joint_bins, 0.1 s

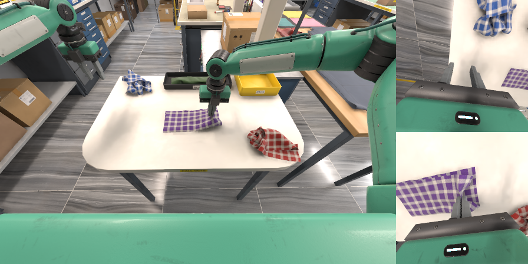R joints 106 24 -112 98 105 -70 67, 577 -56 47, -1 5 -100, 4 -100 -5, 2. L joints 102 52 -93 77 95 -98 25, 672 414 161, 0 0 -100, 0 -100 0, 41. Torso joints 524. Base. Head 0 52. Camera 131 1 488, 61 0 -79, 0 -100 0

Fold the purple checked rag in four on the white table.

128 128 127 128 128 129 128 0 129 128 128 128 128 127 128 95 126 128 128 128 128 128
